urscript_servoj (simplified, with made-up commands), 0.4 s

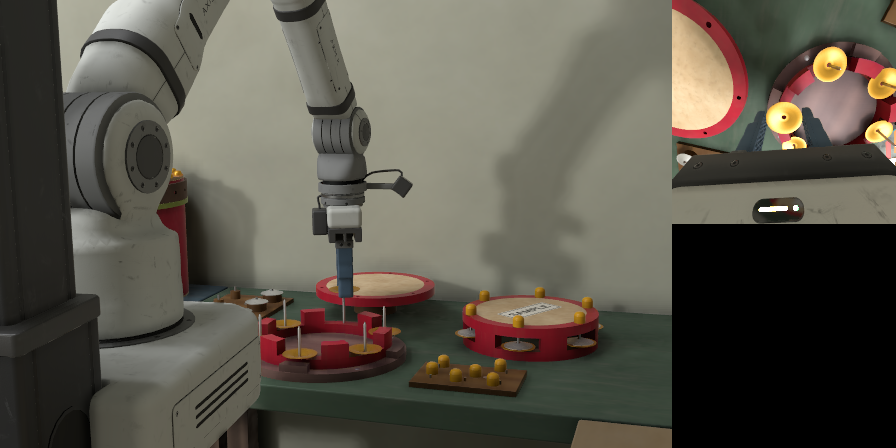R joints 10 42 104 0 33 63, 590 -98 83, 1 0 -100, -96 -29 -1, 45. Torso joints 511. Base. Camera -736 -436 397, 95 25 -16, 25 -97 -2
servoj([0.1831, 0.7399, 1.8064, -0.0020, 0.5845, 1.0988])
rq_move(151)
set_torso([0.511])
set_base([0.000, 0.000, 0.0000])

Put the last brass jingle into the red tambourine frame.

servoj([0.1824, 0.8016, 1.8007, -0.0025, 0.5286, 1.1000])
rq_move(162)
